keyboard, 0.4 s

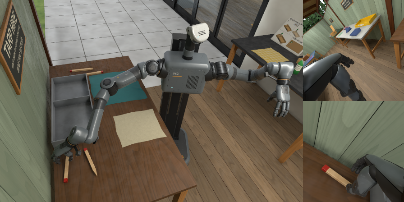R -407 1061 609, 0 100 1, -98 0 -21, 41, tips 17 21 123, 26 77 125, 6 80 124, -15 79 121. L 748 793 834, 0 100 0, 2 0 100, 96, tips 17 13 122, 29 -106 123, 6 -107 125, -18 -107 121. Base. Camera 1129, 5 69 72, 100 -7 0

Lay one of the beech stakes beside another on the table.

R> a2 f36 thumb -1 -3 1 index 0 2 0 middle 0 -1 0 ring 0 -1 0
